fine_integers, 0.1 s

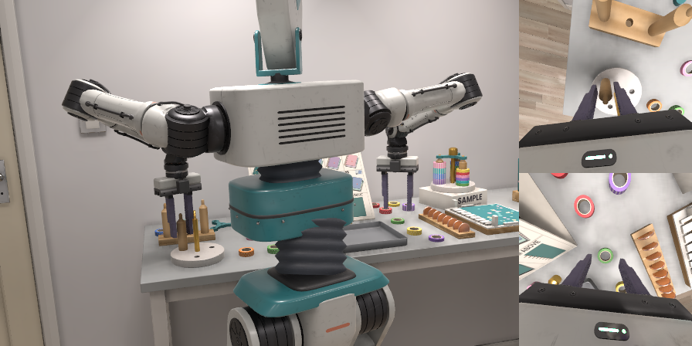R 306 -561 60, -1 0 -100, -80 -60 0, 66. L 409 163 77, 0 0 -100, 13 -99 0, 40. Base. Camera -980 578 509, 88 -43 -19, -45 -89 -5
30596,-56113,5981,28093,-13999,-69,6602,40881,16285,7703,-31315,-1978,62,3965,0,0,0

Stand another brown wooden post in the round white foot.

30620,-56098,5984,28093,-13999,-68,6602,40931,16232,10374,-31316,-2046,53,3964,-7,4,1
